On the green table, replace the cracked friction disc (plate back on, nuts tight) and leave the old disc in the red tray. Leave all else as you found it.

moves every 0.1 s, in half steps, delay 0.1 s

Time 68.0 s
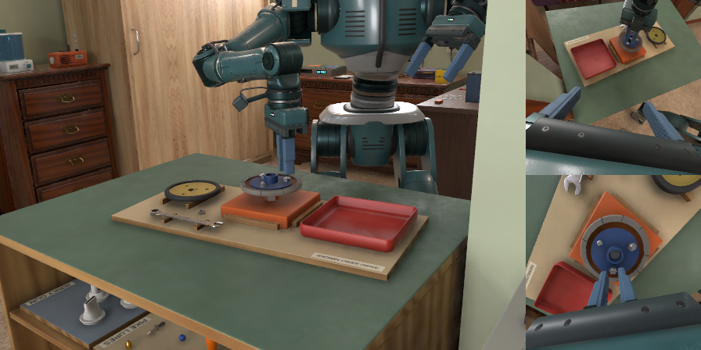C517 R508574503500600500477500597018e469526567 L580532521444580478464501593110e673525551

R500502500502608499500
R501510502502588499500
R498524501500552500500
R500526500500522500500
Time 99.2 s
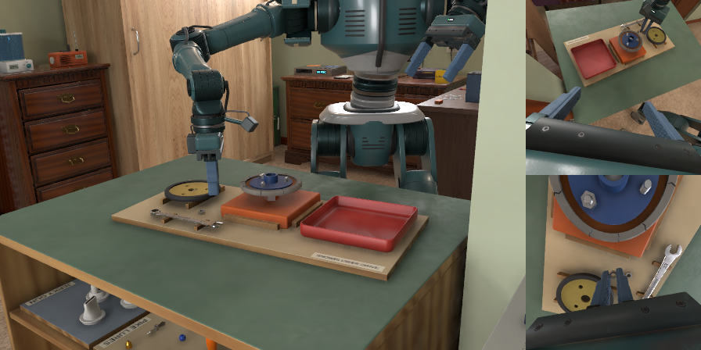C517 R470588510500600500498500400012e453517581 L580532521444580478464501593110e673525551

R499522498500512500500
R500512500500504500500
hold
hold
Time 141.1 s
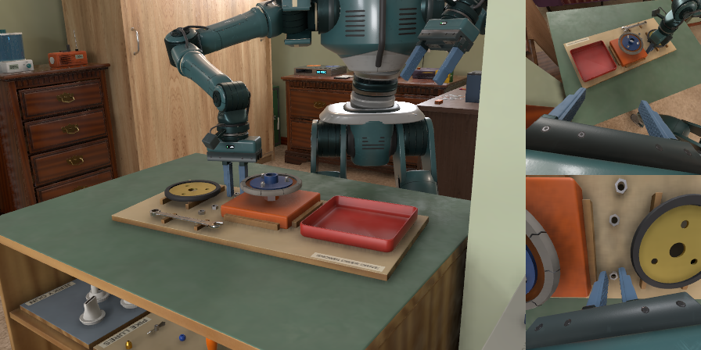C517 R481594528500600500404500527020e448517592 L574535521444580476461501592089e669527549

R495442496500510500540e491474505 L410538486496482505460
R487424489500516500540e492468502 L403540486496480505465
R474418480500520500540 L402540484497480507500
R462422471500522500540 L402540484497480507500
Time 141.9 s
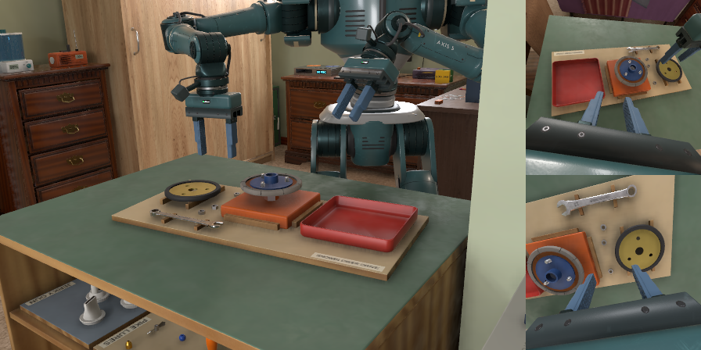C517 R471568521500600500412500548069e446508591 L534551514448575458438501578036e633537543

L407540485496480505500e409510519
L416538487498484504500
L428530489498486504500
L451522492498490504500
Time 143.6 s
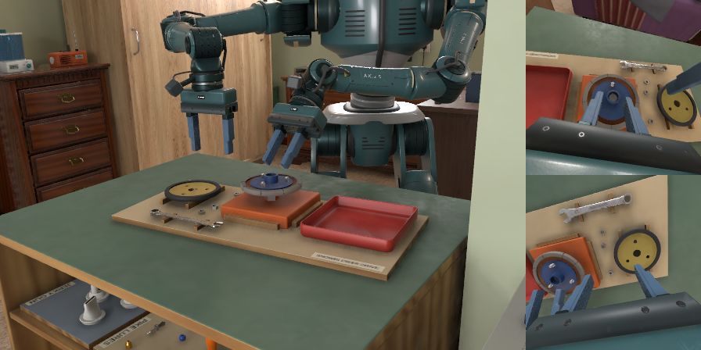C517 R470567519500600500413500549073e446507591 L501572505454571447424500565036e600538551

L488524488
L492518491
L494510494
L496504498
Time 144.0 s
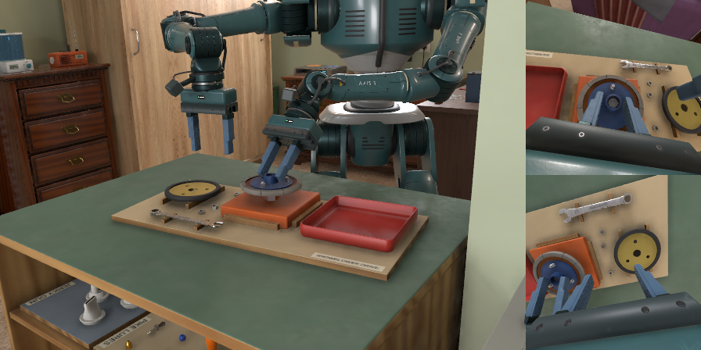C517 R470567519500600500413500549073e446507591 L499576502454571447424500565036e596537553

L500502500500498500500
hold
L500500500500500500464
hold
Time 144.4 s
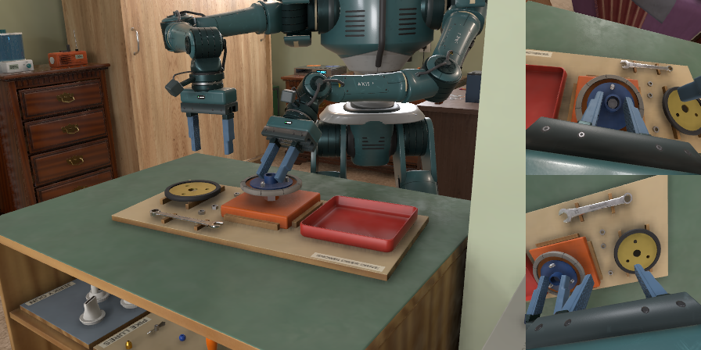C517 R470567519500600500413500549073e446507591 L498577502454571446424500565035e595537553

hold
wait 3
L500498500
L500494500
L500490500
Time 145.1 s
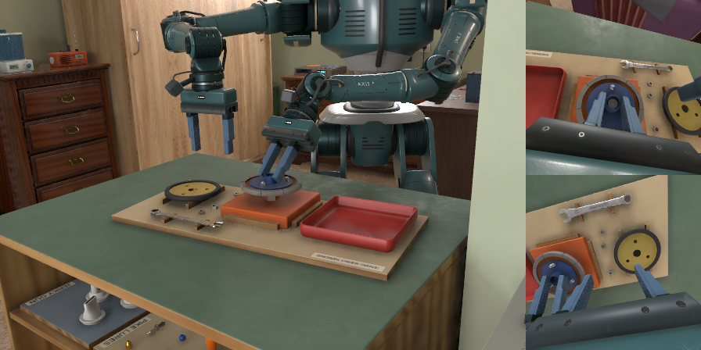C517 R470567519500600500413500549073e446507591 L498577502454571447424500565027e595537553

L500484500
L500478500
L501472502
L510470506
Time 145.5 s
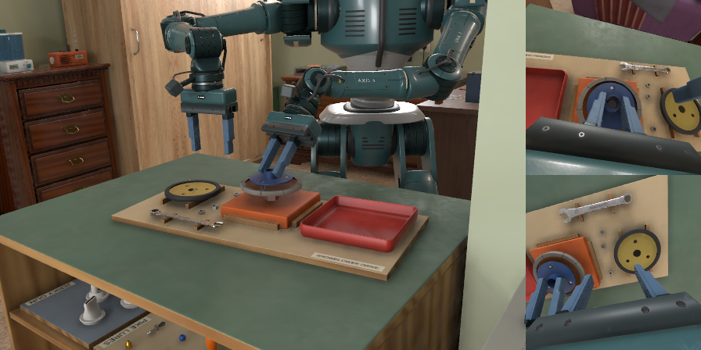C517 R470567519500600500413500549073e446507591 L498574502454571447424500565027e596536552

L523470507497502499500
L541476515500506500500
L557482522500508500500
L574490530500510500500
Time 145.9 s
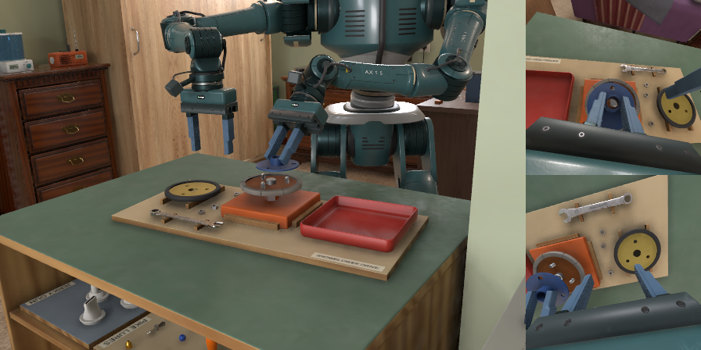C517 R470567519500600500413500549073e446507591 L503568504453571447425500567027e602537549

L586494535500510500500e595532492
L593498535500510500500e599530499
R502498499 L593498535500512500500
R510500494 L592500538502512499500
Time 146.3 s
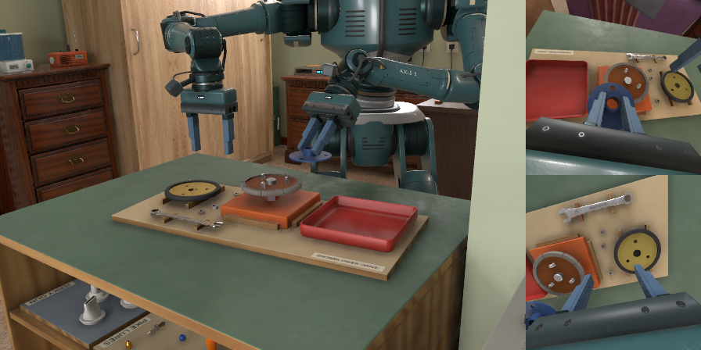C517 R470567519500600500413500549073e446507591 L521566511449570450430500572027e622543547

R522504487 L590500537502512499500
R544508476 L579500532500510500500
R562510468 L566498526500508500500
R579512460 L546500519500506500500
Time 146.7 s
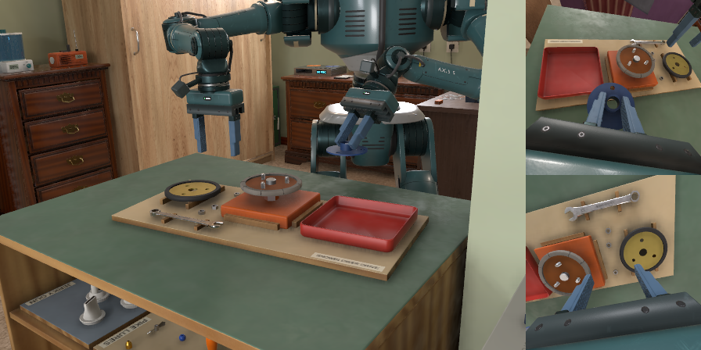C517 R475567516500600500413500549073e448508587 L540566519445571455437500578027e643544549

R584514457 L528500511
R580514459 L513500506
R569512464
R551508472
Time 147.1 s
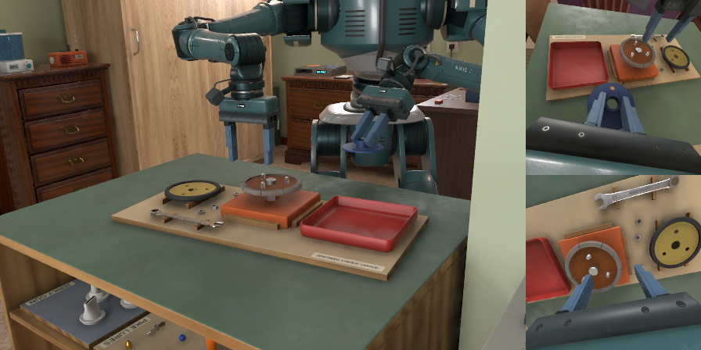C517 R492570508500600500413500549073e457512574 L547565522444570457439500579027e651543550

R534504482
R515502494 L500500500
hold
R500500500
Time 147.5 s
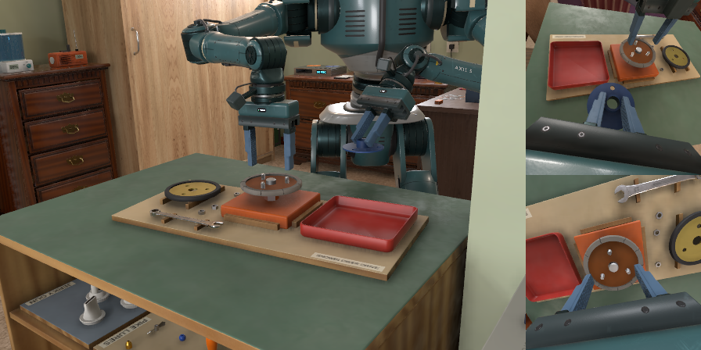C517 R500571503500600500413500549073e462513569 L547565522444571457439500579027e651543550

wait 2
R500508500
R500518500
R500526500
R500530500
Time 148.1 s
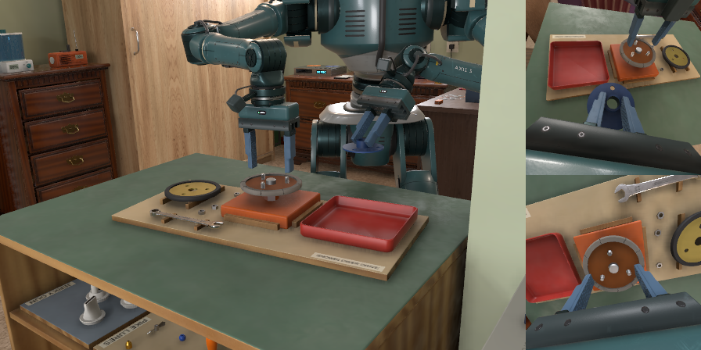C517 R500573503500600500413500549073e462514569 L547566522444571457439500579027e651544550

R500528500
R500522500
R500514500
R500508500500500500513
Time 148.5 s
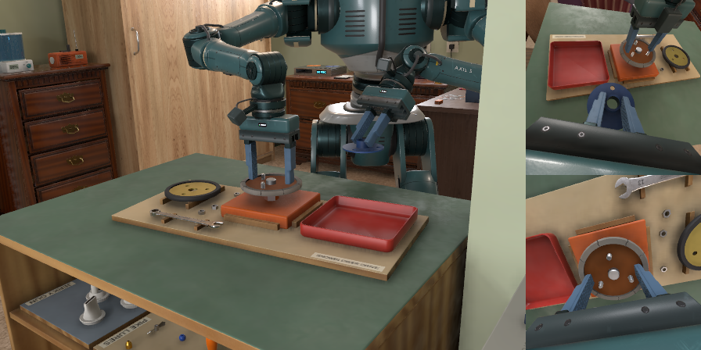C517 R500579503500600500413500549073e463516569 L547566522444571457439500579027e651543550

R500504500
hold
hold
hold
